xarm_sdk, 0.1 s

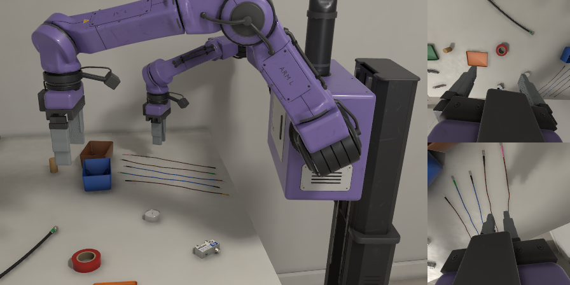R 446 -331 84, 0 0 -100, -26 -97 0, 22. L 566 218 282, 0 0 -100, 0 -100 0, 94. Base. Camera 309 1093 652, -2 -93 -38, -100 2 2
right.set_servo_cartesian([446.3, -331.2, 84.1, -179.8, -0.1, -15.1])
right.set_gripper_position(203)
left.set_servo_cartesian([566.0, 217.9, 282.4, 180.0, 0.1, 0.0])
left.set_gripper_position(850)
base.move(0.0, 0.0, 0.0)

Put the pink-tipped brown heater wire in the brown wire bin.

right.set_servo_cartesian([420.5, -350.9, 60.9, -180.3, 0.1, -21.1])
left.set_servo_cartesian([566.1, 218.3, 282.3, 180.0, 0.0, 0.0])
